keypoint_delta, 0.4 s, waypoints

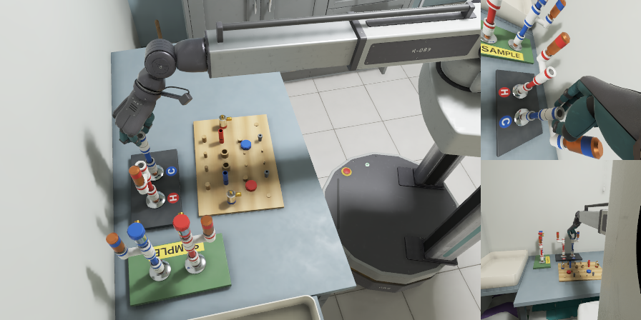R -267 780 586, -13 97 19, -63 7 -77, 22, tips 11 26 121, 23 62 123, 4 63 123, -8 29 64, -17 31 56. Base. Camera 1803, -1 84 55, 100 2 0

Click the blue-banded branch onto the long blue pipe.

R539470520512499512492501488t503496500i501513500m501511500r499501510l500500507 B500501500
